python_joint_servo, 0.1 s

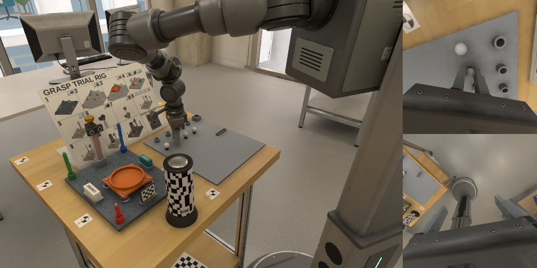R joints 134 35 -89 141 -76 42 -159, 330 -202 489, 0 0 -100, 0 -100 0, 110. L joints 71 51 -112 93 -53 -14 39, 441 401 27, 0 0 -100, 100 -2 0, 20. Torso joints 944. Base. Camera -428 604 601, 80 -28 -53, -34 -94 -1
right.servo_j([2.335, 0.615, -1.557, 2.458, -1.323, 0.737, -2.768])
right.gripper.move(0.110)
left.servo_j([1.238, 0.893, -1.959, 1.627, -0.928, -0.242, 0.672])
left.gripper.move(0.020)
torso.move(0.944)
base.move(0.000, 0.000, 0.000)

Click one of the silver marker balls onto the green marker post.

left.servo_j([1.251, 0.901, -1.955, 1.645, -0.945, -0.243, 0.682])
left.gripper.move(0.000)
